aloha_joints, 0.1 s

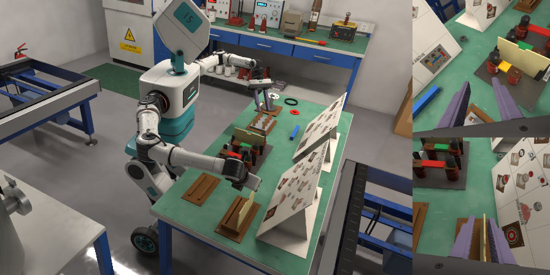R joints 101 65 -100 67 -45 80 -76, 540 -361 137, 18 65 -74, 96 -27 0, 26. L joints 80 81 -71 115 -70 59 -24, 477 247 153, 39 -57 -72, -82 -57 0, 43. Torso joints 271. Base. Camera 627 -1262 938, -25 79 -56, 94 33 6
[1.397, 1.407, -1.234, 2.003, -1.229, 1.022, -0.426, 0.34, 1.757, 1.143, -1.743, 1.171, -0.786, 1.399, -1.332, 0.20, 0.271, 0.000, 0.000, 0.000]

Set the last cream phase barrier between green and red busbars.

[1.397, 1.407, -1.234, 2.003, -1.227, 1.022, -0.427, 0.34, 1.726, 1.045, -1.725, 0.915, -0.767, 1.566, -1.521, 0.20, 0.271, 0.000, 0.000, 0.000]
